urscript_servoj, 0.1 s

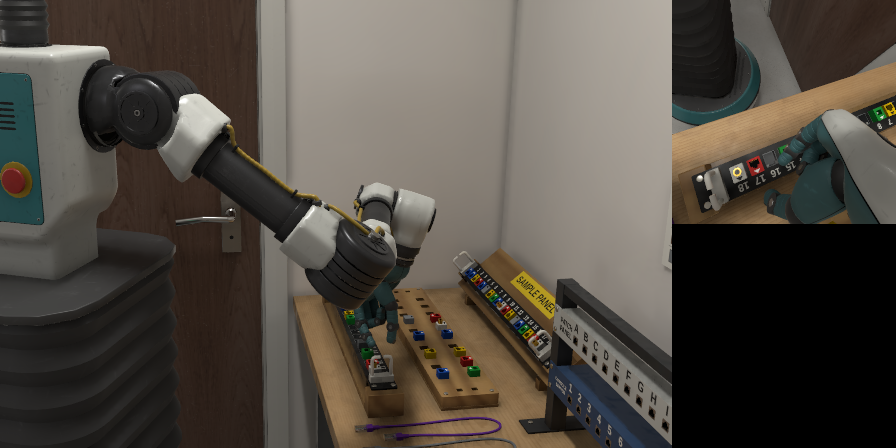R joints -3 53 103 70 -97 -48, 293 -441 92, -38 -28 -88, 35 84 -42, 16, tips 15 25 124, 15 68 126, 6 43 74, -10 40 66, -21 39 59. Torso joints 444. Base. Camera -981 -706 677, 93 25 -28, 26 -96 1
servoj([-0.0516, 0.9328, 1.7895, 1.2277, -1.6923, -0.8464])
rq_move(213)
set_thumb([0.015, 0.025, 0.124])
set_index([0.015, 0.068, 0.126])
set_middle([0.006, 0.043, 0.074])
set_ring([-0.010, 0.040, 0.066])
set_little([-0.021, 0.039, 0.059])
set_torso([0.444])
set_base([0.000, 0.000, 0.0000])

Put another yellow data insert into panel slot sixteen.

servoj([-0.0791, 0.9386, 1.8256, 1.0514, -1.6375, -0.3869])
set_base([0.000, 0.000, -0.0001])
